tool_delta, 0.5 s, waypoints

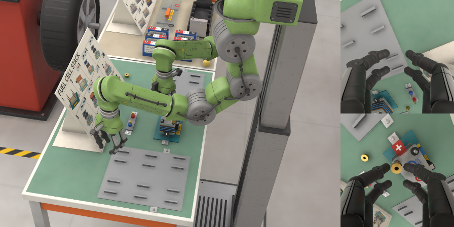R 30 1202 1362, 1 100 0, 70 -1 -71, 23, tips 18 -20 147, 18 19 147, -18 19 146, -18 -19 147. L -152 1188 1127, -3 100 -1, -83 -2 56, 28, tips 18 22 147, 18 -22 147, -18 -22 147, -18 22 146. Base. Camera 1296, 3 67 74, 100 -5 0

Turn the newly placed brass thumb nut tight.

R510515501500500375495t500504500i500497500m500497500r500503500 L500500500500500500500t500500501i500500500m500500500r500500500 B500500500
